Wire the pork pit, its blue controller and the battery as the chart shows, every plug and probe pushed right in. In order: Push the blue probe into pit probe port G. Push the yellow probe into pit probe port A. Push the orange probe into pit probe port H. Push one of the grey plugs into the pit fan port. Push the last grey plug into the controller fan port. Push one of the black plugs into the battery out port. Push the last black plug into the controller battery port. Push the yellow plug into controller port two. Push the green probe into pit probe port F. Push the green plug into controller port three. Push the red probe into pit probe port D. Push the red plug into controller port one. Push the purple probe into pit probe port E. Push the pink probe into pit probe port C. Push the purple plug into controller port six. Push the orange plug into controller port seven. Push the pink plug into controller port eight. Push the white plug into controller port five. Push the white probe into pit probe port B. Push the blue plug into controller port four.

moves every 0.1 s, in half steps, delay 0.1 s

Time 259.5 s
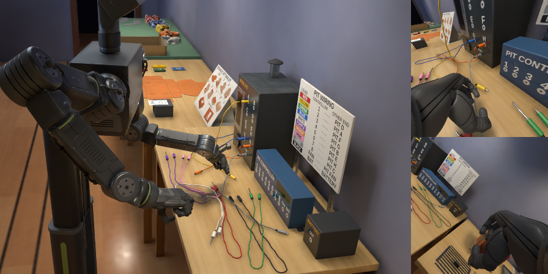C525 R491664478532594514586465537013t514522591i514558591m506537562r491534556l482533550e416572464 L538730656552585487495488401014t514479590i514442592m505463562r492466556l482467550e441682654

B507492484
B517483469
B525473452
B529467441
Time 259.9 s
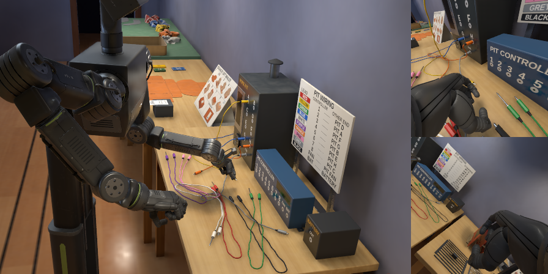C525 R489664469533594510589466530013t514522591i514558591m506537562r491534556l482533550e412572458 L550731641550585482487486402014t514479590i514442592m505463562r492466556l482467550e453682645

B530465438
B528467443
B522475455
B513486473
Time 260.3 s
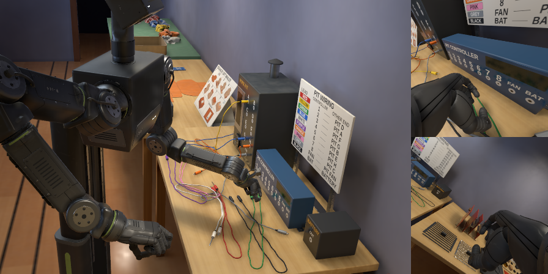C525 R480666441534594506593466514013t514522591i514558591m506537562r491534556l482533550e402572447 L568731602546585475471488405014t514479590i514442592m505463562r492466556l482467550e473682625

hold
hold
hold
hold
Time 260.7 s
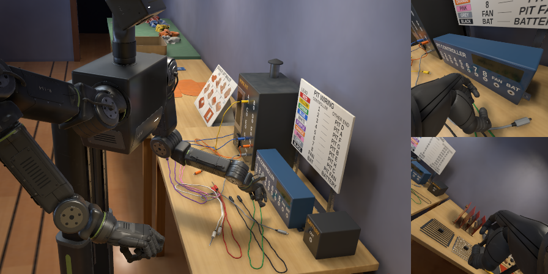C525 R478664442534594504593466513013t514522591i514558591m506537562r491534556l482533550e401572447 L569731601546585474470487406014t514479590i514442592m505463562r492466556l482467550e474682623

hold
hold
hold
hold
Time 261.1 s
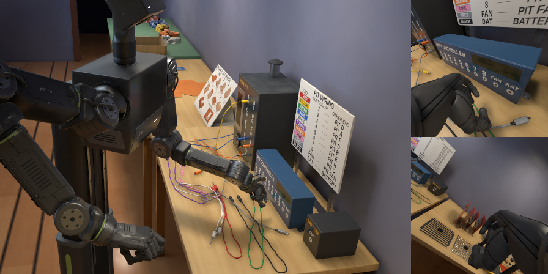C525 R479665440534594505593466513013t514522591i514558591m506537562r491534556l482533550e401572446 L570731600546585474470488406014t514479590i514442592m505463562r492466556l482467550e475682623

hold
L500500496503502498500
L502502485509504495500
L511510468514508492500
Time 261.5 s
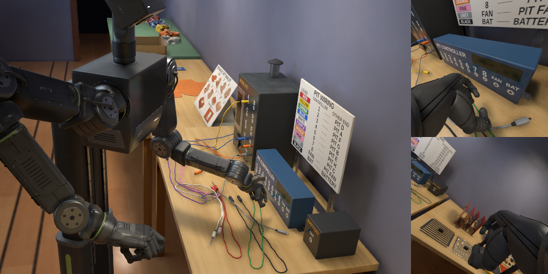C525 R479665441534594504593466513013t514522591i514558591m506537562r491534556l482533550e401572446 L570731600547585475469489406014t514479590i514442592m505463562r492466556l482467550e475682622

L518518456516510492500
L521534454515512498500
L522544459512510500500
L517544471508508502500
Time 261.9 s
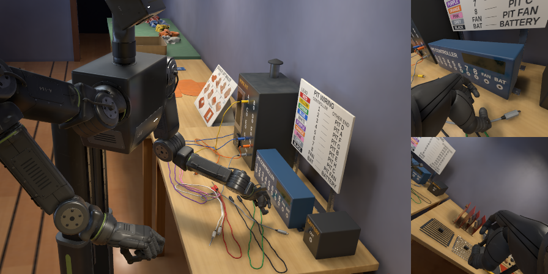C525 R479665441534594505593466513013t514522591i514558591m506537562r491534556l482533550e401572446 L573736592548586480463498407014t514479590i514442592m505463562r492466556l482467550e479683616

L511536484
L505522492
hold
hold
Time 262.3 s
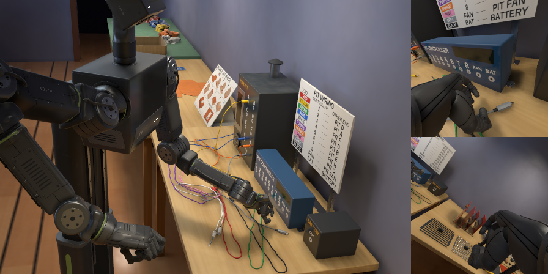C525 R479665441534594505593466513013t514522591i514558591m506537562r491534556l482533550e401572446 L575740590547586481461500408014t514479590i514442592m505463562r492466556l482467550e482683613

hold
L499500503
hold
L506504499501502502500e515496505
L519510493e534492505
L536520485501504502500e553488496
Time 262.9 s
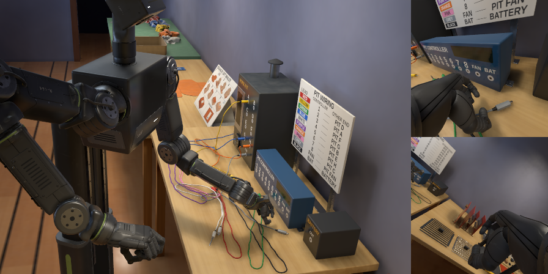C525 R479665441534594505593466513013t514522591i514558591m506537562r491534556l482533550e401572446 L576741589546587480461500408014t514479590i514442592m505463562r492466556l482467550e484683613

L551530481500506500500
L549536480498508501500
L536534485
L517528494
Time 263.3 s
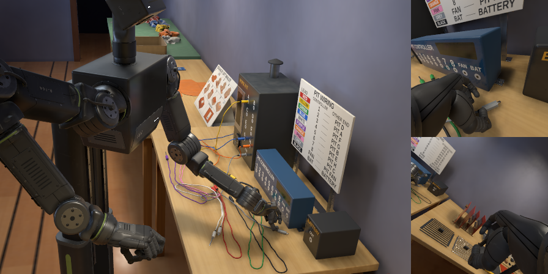C525 R479665441534594505593466513013t514522591i514558591m506537562r491534556l482533550e401572446 L583747586545587479458500409014t514479590i514442592m505463562r492466556l482467550e493680609

L506524499
L500522500
L498520501
L499514503
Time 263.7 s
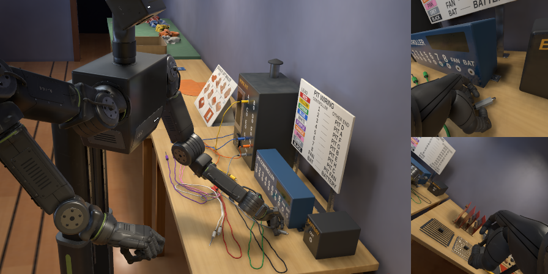C525 R478665441534594504593466513013t514522591i514558591m506537562r491534556l482533550e401572446 L584751585545587478457500410014t514479590i514442592m505463562r492466556l482467550e495680607

hold
hold
hold
hold
L499502503t500495500i500505500
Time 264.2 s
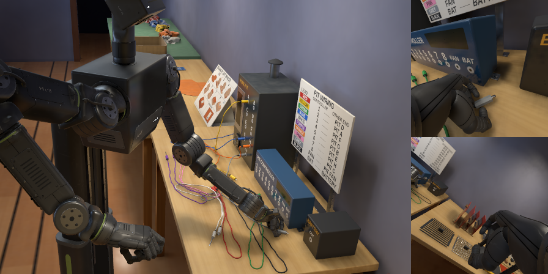C525 R478665441534594505593466513013t514522591i514558591m506537562r491534556l482533550e401572446 L584751585545587478457500410014t515479590i515442591m505463562r492466556l482467550e496680607

L499500503
hold
Li500504500
Li500504500
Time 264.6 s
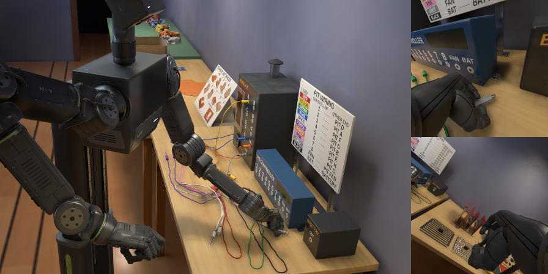C525 R479665441534594505593466513013t514522591i514558591m506537562r491534556l482533550e401572446 L584751585545587478457500410007t515474590i515447591m505463562r492466556l482467550e496680607

Lt500498500i501504500
Lt500497500i501504500
Lt499502500i500505500
Lt500499499i500501499
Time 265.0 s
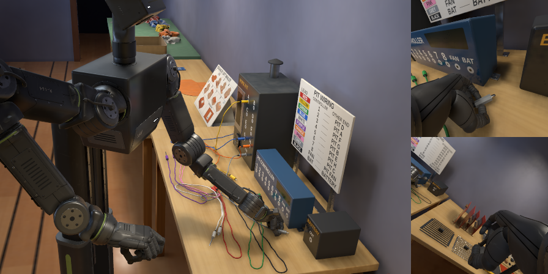C525 R479665441534594505593466513013t514522591i514558591m506537562r491534556l482533550e401572446 L584751585545587478457500410004t515474591i515451592m505463562r492466556l482467550e496680607

Lt500496498i501504498m500500498r500500498l500500498
Lt501494498i501504498m500500497
Lr500500497
Lt500496499i500503499m500500497l501500498
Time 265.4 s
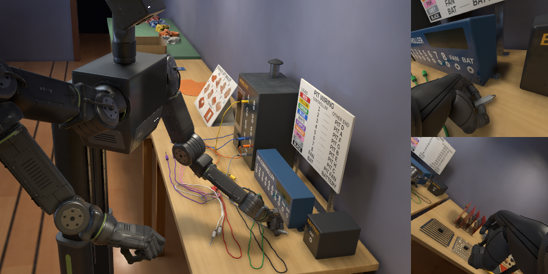C525 R479665441534594505593466513013t514522591i514558591m506537562r491534556l482533550e401572446 L584751585545587478457500410003t515473590i516452591m505463560r492466554l482467548e496680607

Lt500497499i500502499r500500498
Lm500500497r500500498l500500498
Lm500500499r500499498
Ll500499499
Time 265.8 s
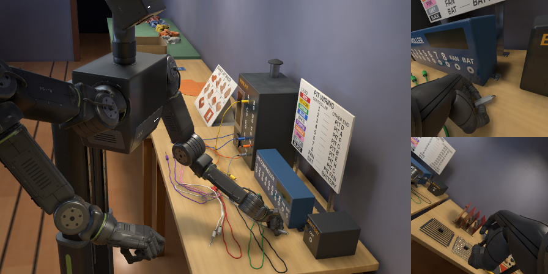C525 R479665441534594505593466513013t514522591i514558591m506537562r491534556l482533550e401572446 L584751585545587478457500410003t515473590i515452591m505463557r492466551l482467546e496680607

L497496502t500495498i501505498
L497488502495498499500t500492497i501507496m500500499r500499498l500499499
L494476501486492497500i501508496m500500498l500500498
L488462500476486496500t501492497r500500498l500500498e474506530
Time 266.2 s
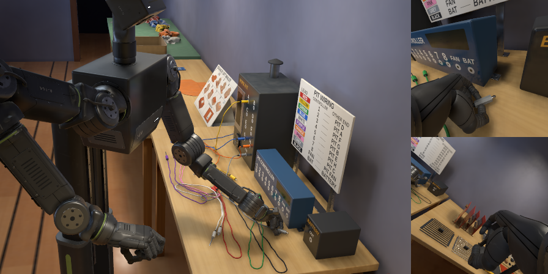C525 R479665441534594505593466513013t514522591i514558591m506537562r491534556l482533550e401572446 L584750585545586477458497409002t514473590i515452591m505463556r492465549l482466545e494680608

L480454503465480496500m500500498r500499498l500499498e466508540
L473452509457476495500t501491496m500499498
L466456521456470496500t501490495i502510495
L461466536458464500500t501488495i502511494
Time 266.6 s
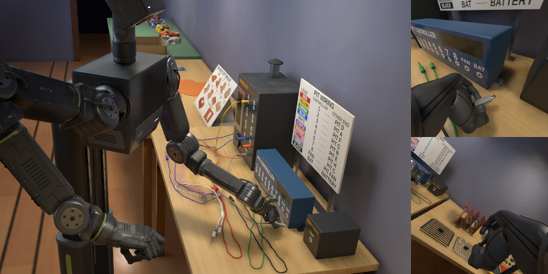C525 R479665441534594505593466513013t514522591i514558591m506537562r491534556l482533550e401572446 L580742586551579466470479407002t514472590i515452591m505462553r492464547l482465543e487682614

L461476547461458505500t502487493i503513492
L463488555461454512500t502485493i502514491
L476498561463454516500t503484492i501515490
L491508566462454518500i503515490e498498513
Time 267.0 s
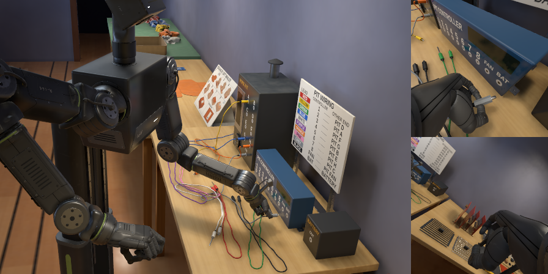C525 R479665441534594505593466513013t514522591i514558591m506537562r491534556l482533550e401572446 L575739594557573462495457410002t514472590i516453591m505462553r492464547l482465543e480683617

L503512563468460517500t503484491
L512514554475468513500
L511510538485478509500
L506506522491488505500t503486493i503513492m500500499
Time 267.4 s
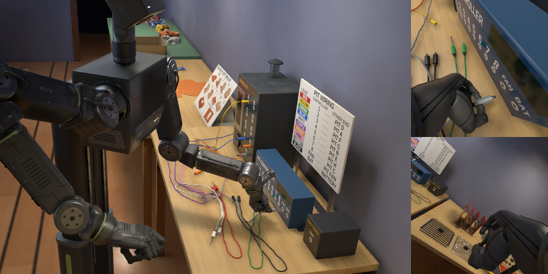C525 R479665441534594505593466513013t514522591i514558591m506537562r491534556l482533550e401572446 L576741603558572462516443419002t514472590i515453591m505462553r492464547l482465543e482682618

Lt503490496i502510495r499499499
L500500504t502493497i501507496
Lr500500499
hold
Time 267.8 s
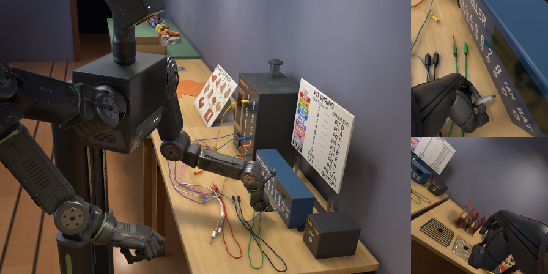C525 R479665441534594505593466513013t514522591i514558591m506537562r491534556l482533550e401572446 L576742604559572462519442420003t515472590i515452592m505462552r491463547l482465543e483682618

hold
hold
L505500504499500503500
L512500504499502503500
L519500507499502505500
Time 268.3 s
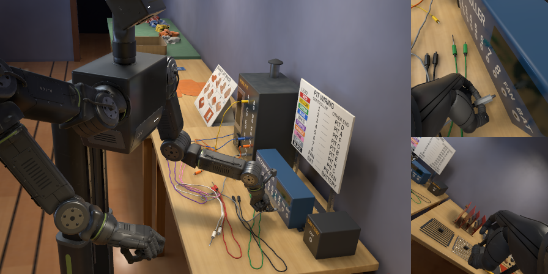C525 R479665441534594505593466513013t514522591i514558591m506537562r491534556l482533550e401572446 L577742604558572462519442420003t515472590i515452592m505462552r492464547l482465543e484682618

L519502507
L513500506
hold
hold
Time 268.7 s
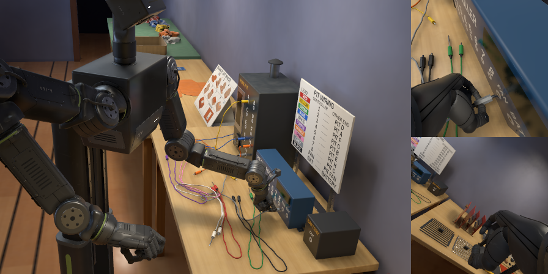C525 R479665441534594505593466513013t514522591i514558591m506537562r491534556l482533550e401572446 L580742605556573461519443420003t515472590i515452592m505462552r492464547l482465543e487681618

hold
hold
hold
L500500500
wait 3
L499500503501500497500
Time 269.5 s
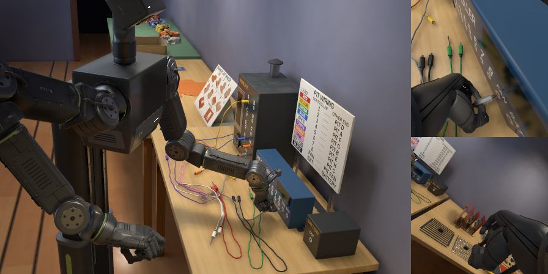C525 R479665441534594505593466513013t514522591i514558591m506537562r491534556l482533550e401572446 L580742604556573461519443420003t515472590i515452592m505462552r492464547l482465543e488681618

L501500502500500493500
L504500502501500490500
L507498503
L508498505
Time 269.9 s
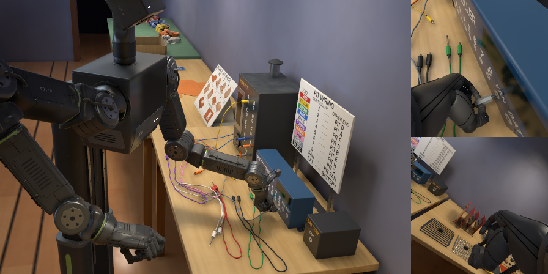C525 R479665441534594505593466513013t514522591i514558591m506537562r491534556l482533550e401572446 L581742604559571461517442420003t515472590i515452592m505462552r492464547l482465543e487681618

hold
hold
L501500502
Lt500493497i502508495
